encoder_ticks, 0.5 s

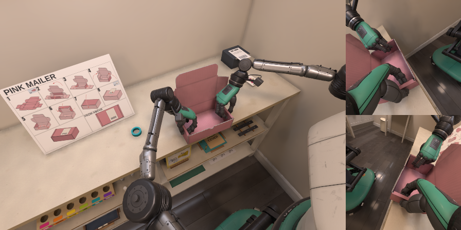R joints 108 55 -99 87 123 -74 -44, 517 -207 51, -30 -8 -95, 23 96 -16, 4, tips 13 45 124, 23 64 125, 7 65 123, -10 44 55, -22 42 51. L joints 89 14 -67 63 94 -90 -52, 562 1 45, -11 20 -97, 19 97 18, 15, tips 15 -34 124, 23 -62 123, 6 -66 124, -11 -44 56, -22 -42 51. Torso joints 149. Base. Camera 226 261 678, 54 -33 -77, -57 -82 -5
3273,2673,927,3039,3443,1203,1546,4,13,45,124,23,64,125,7,65,123,-10,44,55,-22,42,51,3064,2209,1282,2763,3122,1026,1458,15,15,-34,124,23,-62,123,6,-66,124,-11,-44,56,-22,-42,51,149,0,0,2048

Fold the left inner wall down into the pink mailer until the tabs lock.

3272,2672,926,3037,3445,1203,1546,0,17,73,110,22,54,121,6,57,120,-10,43,56,-22,42,52,3046,2270,1287,2897,3076,1090,1472,0,20,-64,111,21,-54,121,6,-58,121,-11,-44,55,-21,-42,51,149,0,0,2048
